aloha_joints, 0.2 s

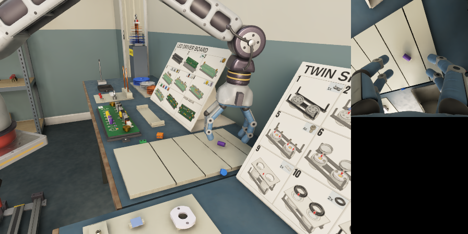R joints 68 52 70 1 64 1, 558 -624 54, -2 10 -100, 36 -93 -10, 82, tips 19 -51 146, 18 47 146, -18 47 146, -18 -47 147. Torso joints 361. Base. Camera -45 -692 339, 87 32 -37, 35 -94 0
[1.184, 0.912, 1.216, 0.020, 1.110, 0.009, 0.65, 0.019, -0.051, 0.146, 0.018, 0.047, 0.146, -0.018, 0.047, 0.146, -0.018, -0.047, 0.147, 0.361, 0.000, 0.000, 0.000]

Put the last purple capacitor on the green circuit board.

[1.188, 0.939, 1.164, 0.035, 1.172, 0.324, 0.51, 0.019, -0.043, 0.146, 0.018, 0.035, 0.146, -0.018, 0.035, 0.146, -0.018, -0.036, 0.147, 0.361, 0.000, 0.000, 0.000]
